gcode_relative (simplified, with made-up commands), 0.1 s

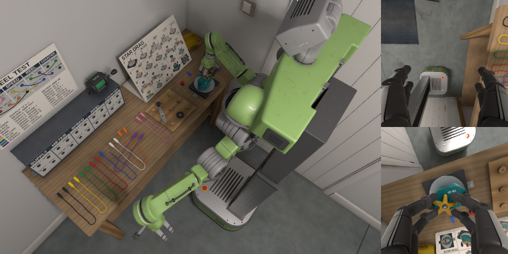R 452 -215 117, 0 -1 -100, 28 96 0, 26, tips 18 -21 147, 18 21 146, -18 21 147, -18 -22 146. L 151 567 190, 1 -1 -100, 100 0 1, 126, tips 18 74 147, 18 -74 147, -18 -74 147, -18 74 147. Base. Camera -26 639 1309, 26 -39 -88, -79 -62 4

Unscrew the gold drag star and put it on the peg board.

T1 G91 G1 X1.6 Y2.1 Z0.1 A0.1 B0.1 C-12.0 S25.9
